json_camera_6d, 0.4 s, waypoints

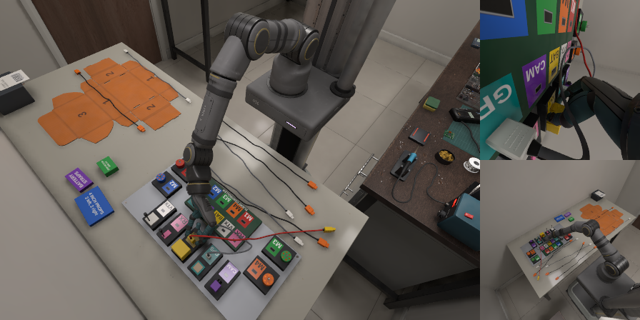R -122 204 661, -52 84 13, 76 53 -37, 13, tips 13 21 104, 13 58 105, 5 36 60. Base. Camera 696, 5 -57 -82
{"arm": {"position": [-0.122, 0.204, 0.661], "rotation": [0.382, 0.090, 0.920, 0.763, 0.532, -0.368], "gripper": 0.013, "thumb": [0.013, 0.021, 0.104], "index": [0.013, 0.058, 0.105], "middle": [0.005, 0.036, 0.060]}, "base": [0.000, 0.000, 0.000]}

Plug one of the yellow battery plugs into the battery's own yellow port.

{"arm": {"position": [-0.122, 0.191, 0.637], "rotation": [0.465, -0.048, 0.884, 0.812, 0.420, -0.405], "gripper": 0.012, "thumb": [0.013, 0.022, 0.105], "index": [0.013, 0.057, 0.105], "middle": [0.005, 0.036, 0.062]}, "base": [0.000, 0.000, 0.000]}
